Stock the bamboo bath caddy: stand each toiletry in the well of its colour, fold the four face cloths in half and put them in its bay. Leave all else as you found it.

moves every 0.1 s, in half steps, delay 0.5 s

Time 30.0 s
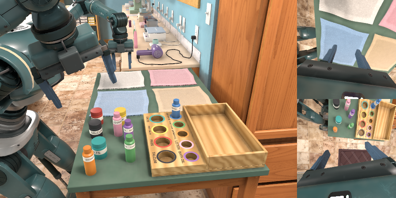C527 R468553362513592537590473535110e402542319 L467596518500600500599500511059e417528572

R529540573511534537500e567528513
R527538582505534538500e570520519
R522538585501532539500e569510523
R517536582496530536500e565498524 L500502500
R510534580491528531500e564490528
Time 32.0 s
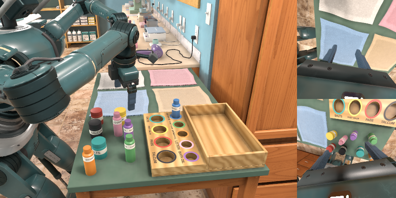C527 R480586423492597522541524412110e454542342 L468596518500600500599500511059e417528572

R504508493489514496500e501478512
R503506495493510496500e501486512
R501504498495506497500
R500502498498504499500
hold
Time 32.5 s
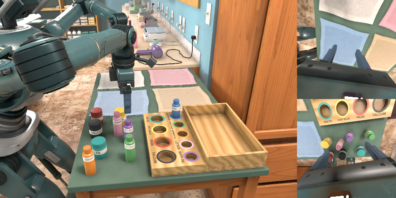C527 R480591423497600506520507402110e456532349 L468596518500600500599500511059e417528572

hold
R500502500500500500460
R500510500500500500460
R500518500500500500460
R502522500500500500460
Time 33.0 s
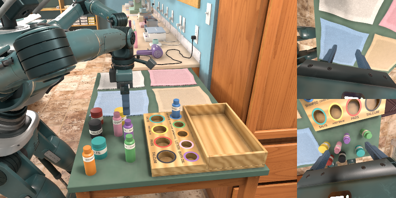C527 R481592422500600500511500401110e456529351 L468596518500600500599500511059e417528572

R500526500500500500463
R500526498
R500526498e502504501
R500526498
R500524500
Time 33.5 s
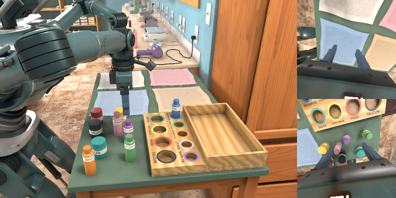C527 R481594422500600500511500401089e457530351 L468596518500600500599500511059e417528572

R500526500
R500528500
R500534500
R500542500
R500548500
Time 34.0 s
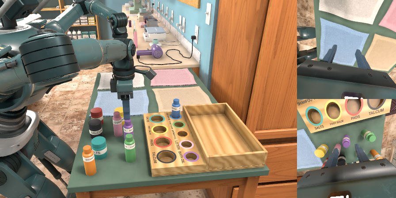C527 R481601422500600500511500401052e458532351 L468596518500600500599500511059e417528572

R500550500
R500542500
R500530498
R500516500
hold
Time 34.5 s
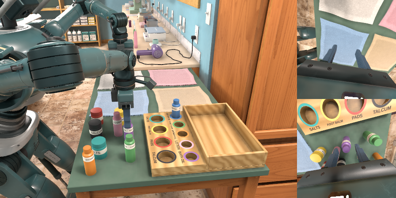C527 R481610422500600500511500401052e460536352 L468596518500600500599500511059e417528572

hold
hold
R500500500500498500496
hold
R500500500500500500496
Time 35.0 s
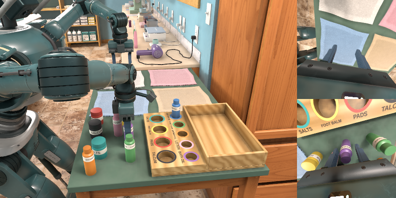C527 R481619421500600500511500401052e462540353 L468596518500600500599500511059e417528572

hold
R500500500500500500496
hold
R500500500500500500496
hold
R500500500500500500496
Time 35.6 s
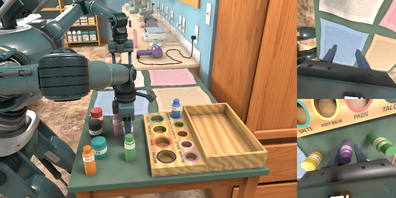C527 R481619422500600500512500401045e462540353 L468596518500600500599500511059e417528572

hold
R500500500500500500496
hold
hold
R500500498500500500496
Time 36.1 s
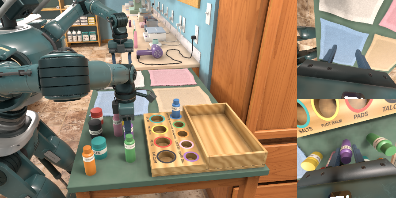C527 R481619422500600500512500401037e462540353 L468596518500600500599500511059e417528572

R500500498500500500496
R500500500500500500505
hold
hold
R500486500e496486501
R500470500
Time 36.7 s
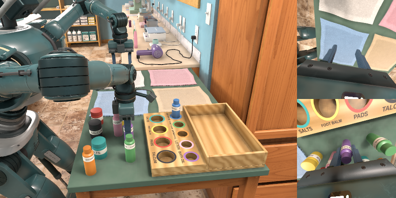C527 R481619421500600500512500401031e462540353 L468596518500600500599500511059e417528572

R500448500
R505434497
R529438485
R556456468
R574478458
R583494452
R587500451
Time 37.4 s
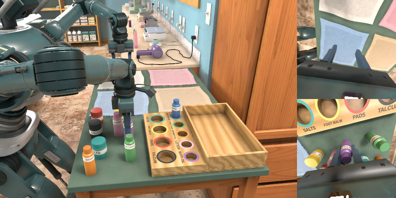C527 R481613421500600500512500401031e460537352 L468596518500600500599500511059e417528572

R587502451e508506506
R585500452
R585500452
R585500452
R583502452
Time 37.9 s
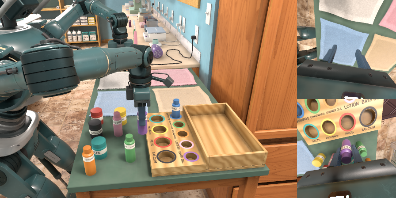C527 R498603411500600500512501401031e458537349 L468596518500600500599500511059e417528572

R574506458
R560512468
R535520482498500499500
R511522493
R500516500
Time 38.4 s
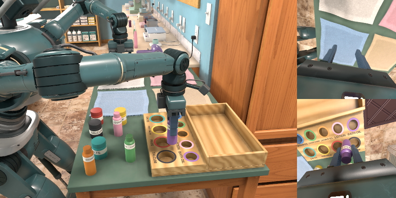C527 R519603399499600501512501401031e461539352 L468596518500600500599500511059e417528572

hold
hold
hold
R499506502
R495512505
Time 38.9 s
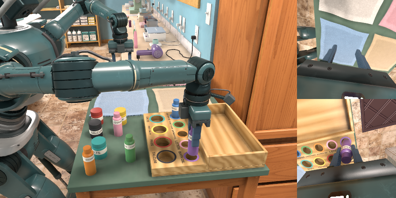C527 R532608392500600500512500401031e466544358 L468596518500600500599500511059e417528572

R495520505
R499522502
R500524500
R500522500
R500522500
R500518500
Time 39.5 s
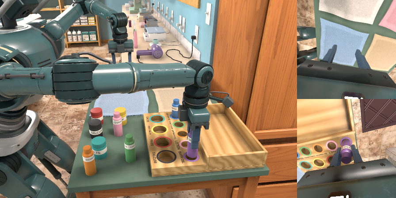C527 R531609393500600500511500401031e466544358 L468596518500600500599500511059e417528572

R500510500
hold
hold
R500504500500500500511
hold
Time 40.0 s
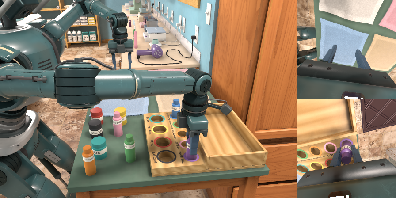C527 R531616393500600500511500401031e466547358 L468596518500600500599500511059e417528572

hold
hold
hold
hold
R500486500
R500468500
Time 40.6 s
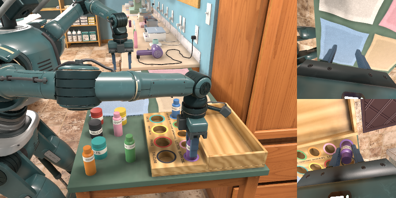C527 R531617393500600500511500401039e466548358 L468596518500600500599500511059e417528572

R500442502
R497428503
R475434518e486460493
R450452534500500500503
R429476547
R418496554500500502500
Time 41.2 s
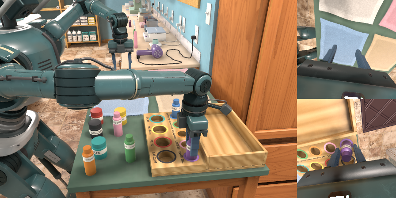C527 R531612393500600500511500401042e466545357 L468596518500600500599500511059e417528572

R415504557
R415504557500500502503
R413504557
R413504559
R415504559e500482510
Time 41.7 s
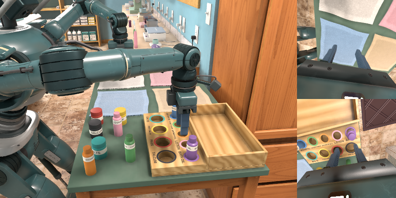C527 R519600401501600500512500401045e461537353 L468596518500600500599500511059e417528572

R415504559502500501503e502480516
R413504557
R415504557
R422502553
R434504544
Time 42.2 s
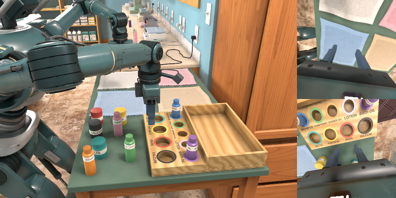C527 R499601415500600499512499401048e459535352 L468596518500600500599500511059e417528572

R457512528
R478518513
R493512504
hold
hold
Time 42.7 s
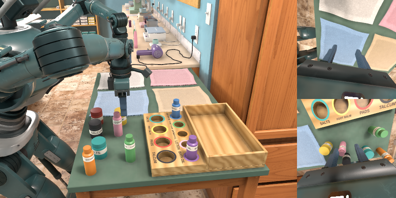C527 R476602430500600500512500401051e461530359 L468596518500600500599500511059e417528572

R499510502
R499522502
R498536500
R498546500
R498552500e513516513
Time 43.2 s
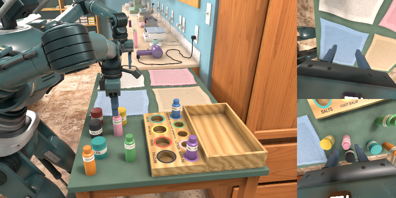C527 R470604434500600500512500401051e463530362 L468596518500600500599500511059e417528572

R500548500
R500536500
R500524500
R500512500
hold
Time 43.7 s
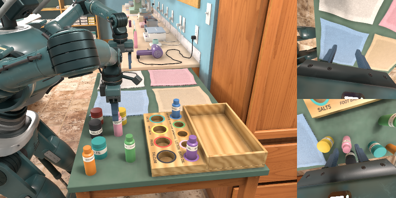C527 R469611435500600500512500401051e465533363 L468596518500600500599500511059e417528572

hold
R500500500498500500496
hold
R500500500500500500496
hold
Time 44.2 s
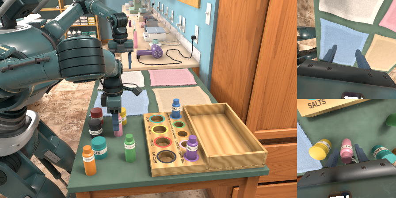C527 R469620435500600500512500401051e467536365 L468596518500600500599500511059e417528572

R500500500500500500496
hold
R500500500500500500496
hold
R500500500500500500496
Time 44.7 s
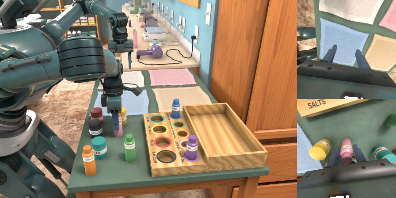C527 R469620435500600500512500401043e468536366 L468596518500600500599500511059e417527572

hold
R500500500500500500496
hold
R500500500500500500496
R500500500500500500505
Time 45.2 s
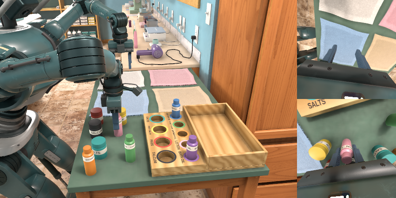C527 R469620435500600500512500401032e468536366 L468596518500600500599500511059e417527572

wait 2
R500486500
R500470500
R500450500
R504438499
R526438490
R552452478
R572474467
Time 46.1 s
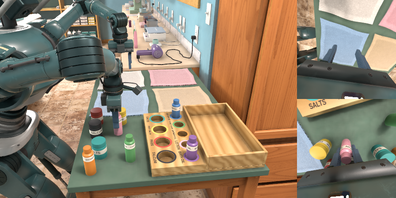C527 R469617435500600500512500401031e467535365 L468596518500600500599500511059e417527572

R584492462
R588500461e497510486
R588500461
R588500463
R588502461500500498500
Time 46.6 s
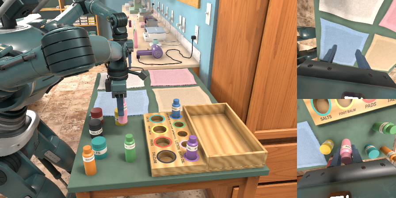C527 R477604432500600500512500401031e463531361 L468596518500600500599500511059e417527572

R588500461
R588500463
R588500463
R586502464
R572506467
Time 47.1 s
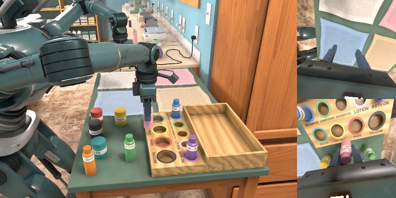C527 R500604421499600500512500401031e463534357 L468596518500600500599500511059e417527572

R558512474
R532520486
R511522495500500498500
R500514500
hold
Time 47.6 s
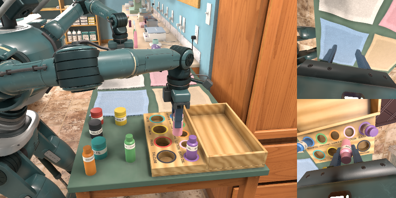C527 R523604411499600500512500401031e467539362 L468596518500600500599500511059e417527572

hold
hold
R500506500
R498514499
R498520499
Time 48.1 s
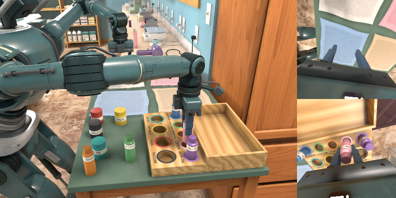C527 R529608408500600500512500401031e469543365 L468596518500600500599500511059e417527572

R498522499
R500522500
R500522500
R500520500e501500504
R500516500e500502502
R500508502e500502502
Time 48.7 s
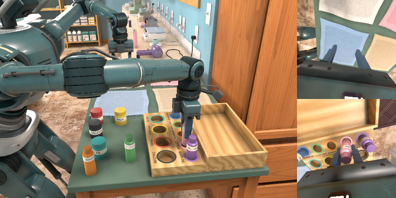C527 R529612408500600500512500401031e469545364 L468596518500600500599500511059e417527572

hold
hold
hold
R500500500500500500511
hold
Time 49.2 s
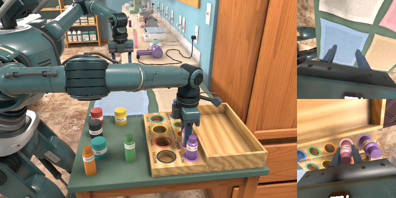C527 R529617408500600500512500401031e469546365 L468596518500600500599500511059e417528572

hold
hold
hold
hold
R500486500
R500470500
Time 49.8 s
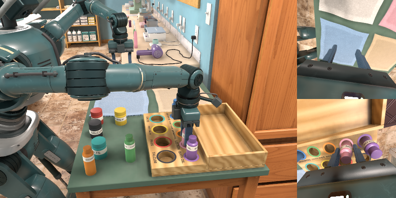C527 R529617408500600500512500401042e469546365 L468596518500600500599500511059e417528572

R500450500
R496436499
R479434497
R457442491500500500503
R433468485
R416494483500500500505
R407506480500500502500
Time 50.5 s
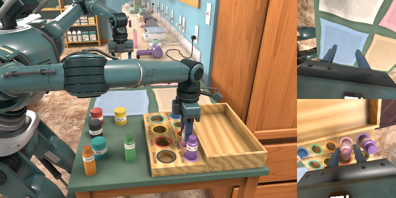C527 R529611408500600500512500401042e469543364 L468596518500600500599500511059e417528572

R403506481e453492441
R403508481
R405508481500500502504
R416508483
R429506486
